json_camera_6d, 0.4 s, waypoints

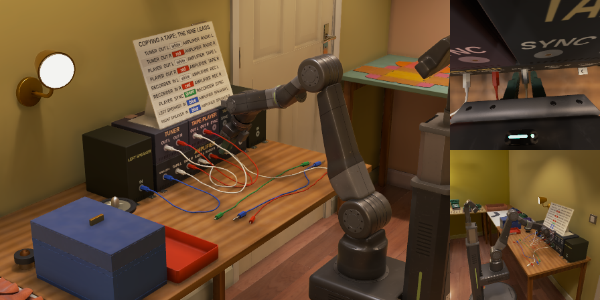R 0 -3 2501, -39 71 59, 60 -28 75, 21. Base. Camera 1738, -1 -94 -35
{"arm": {"position": [0.000, -0.003, 2.501], "rotation": [-0.696, -0.645, 0.315, 0.602, -0.284, 0.746], "gripper": 0.021}, "base": [0.000, 0.000, 0.000]}

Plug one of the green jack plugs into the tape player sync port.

{"arm": {"position": [0.035, -0.025, 2.481], "rotation": [-0.597, -0.686, 0.417, 0.727, -0.243, 0.642], "gripper": 0.021}, "base": [0.000, 0.000, -0.001]}
